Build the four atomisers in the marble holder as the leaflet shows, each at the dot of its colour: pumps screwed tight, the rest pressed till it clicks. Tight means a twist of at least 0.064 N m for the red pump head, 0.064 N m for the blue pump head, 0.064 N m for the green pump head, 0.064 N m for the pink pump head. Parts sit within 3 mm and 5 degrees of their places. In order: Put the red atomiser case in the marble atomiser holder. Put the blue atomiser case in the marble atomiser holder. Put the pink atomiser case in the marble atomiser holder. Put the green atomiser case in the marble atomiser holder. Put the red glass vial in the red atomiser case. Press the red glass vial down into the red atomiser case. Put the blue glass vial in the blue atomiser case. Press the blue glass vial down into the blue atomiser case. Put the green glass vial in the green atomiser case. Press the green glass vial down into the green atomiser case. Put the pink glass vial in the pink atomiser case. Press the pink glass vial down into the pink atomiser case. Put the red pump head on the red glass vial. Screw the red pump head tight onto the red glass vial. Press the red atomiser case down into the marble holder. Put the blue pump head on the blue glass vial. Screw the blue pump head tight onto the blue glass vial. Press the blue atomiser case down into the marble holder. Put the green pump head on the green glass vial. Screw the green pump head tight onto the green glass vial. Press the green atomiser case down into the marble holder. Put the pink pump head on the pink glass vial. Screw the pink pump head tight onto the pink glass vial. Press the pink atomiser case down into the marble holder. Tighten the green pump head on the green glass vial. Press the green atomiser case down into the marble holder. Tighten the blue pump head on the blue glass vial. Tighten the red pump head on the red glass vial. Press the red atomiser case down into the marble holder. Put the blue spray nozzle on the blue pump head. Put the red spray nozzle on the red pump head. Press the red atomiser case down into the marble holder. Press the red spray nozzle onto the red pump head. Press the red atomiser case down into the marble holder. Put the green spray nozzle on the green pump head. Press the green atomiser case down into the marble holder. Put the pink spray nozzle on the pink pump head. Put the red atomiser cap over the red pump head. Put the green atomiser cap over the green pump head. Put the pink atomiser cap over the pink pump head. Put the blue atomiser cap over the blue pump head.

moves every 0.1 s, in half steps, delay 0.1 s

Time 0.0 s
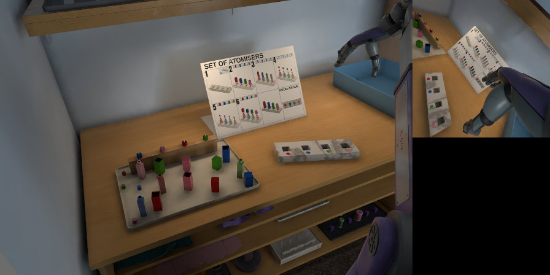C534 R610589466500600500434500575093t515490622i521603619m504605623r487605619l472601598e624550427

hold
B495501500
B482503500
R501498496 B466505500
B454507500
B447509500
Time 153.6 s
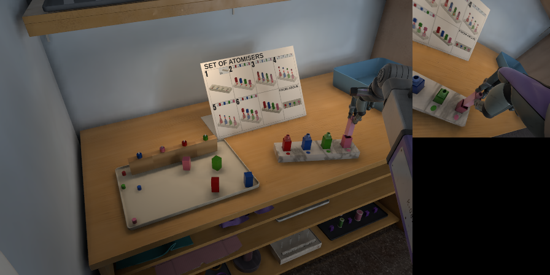C534 R616629458497600504513496599009t514536622i524562623m506558622r492529564l483531556e612585405

R501502496503514503500
R501506498502508501500t504508497
R500510500i499491498m500499500
R500510500
R501510498
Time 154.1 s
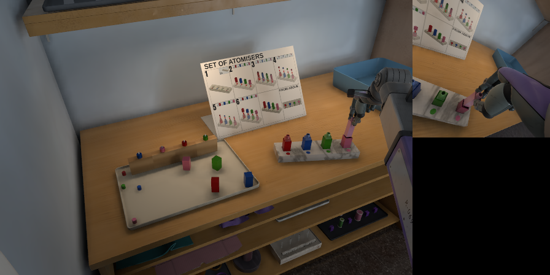C534 R617631458496600506520495598010t515535622i524562623m506558622r492529564l483531556e611587403

R499510498
R500498500t503512496i498491498
Rt503514495
hold
Ri498491497m500499499
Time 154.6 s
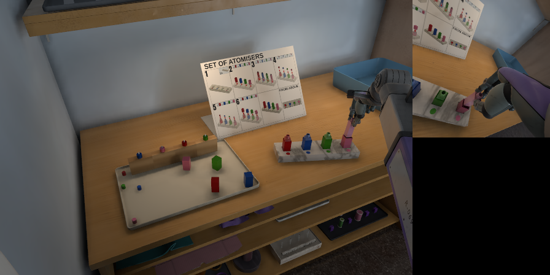C534 R617632458496600506520495598010t515535622i524561623m506558622r492529564l483531556e611588403

hold
hold
R499494498t504511496i498488497m500498499
R499492498
R499492498t504513495m500497499
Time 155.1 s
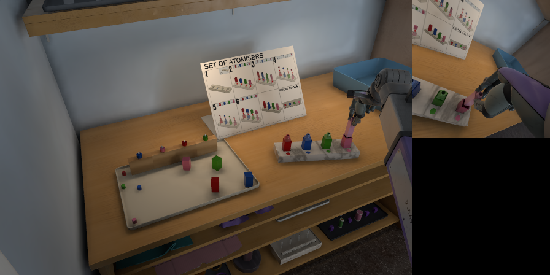C534 R617631458496600506520495598010t515536621i524563623m506558622r492529564l483531556e611587403

Ri498487496
R500498500
hold
hold
hold
hold
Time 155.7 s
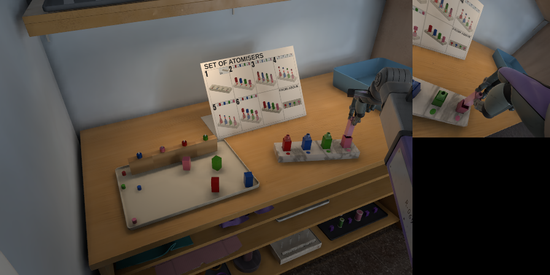C534 R617631458496600506520495598009t515536621i524562623m506557622r492529564l483531556e611587403

R499498498498504501500
R499500498494510500500
R498500499492512500500
R498502499492510500500
R498504499
R500508500
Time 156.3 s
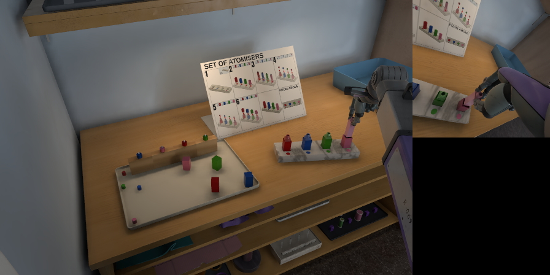C534 R616631458496600502527499596009t515536621i524562623m506557622r492529564l483531556e609586405

R500510500
R501512498
R499512498t504514495i497487496m500499500
R499510498500502500500
R498510499
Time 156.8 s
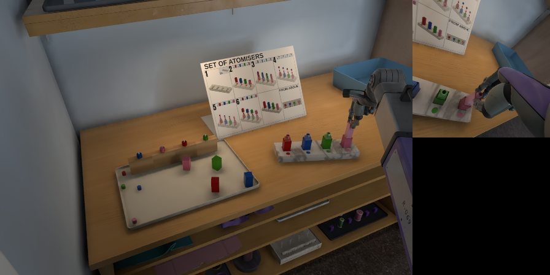C534 R616634458496600501527500596009t515536621i524562623m506557622r492529564l483531556e609588405

R500510500
R500512500
R501512498
R499512498
R498512499
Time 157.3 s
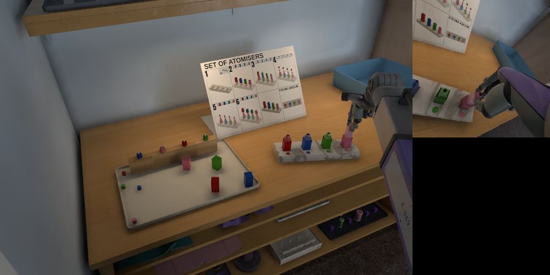C534 R616637458496600501528501596009t515536621i524562623m506558622r492529564l483531556e609591406

R498510499
R500510500
R501510498
R501512498
R499512498
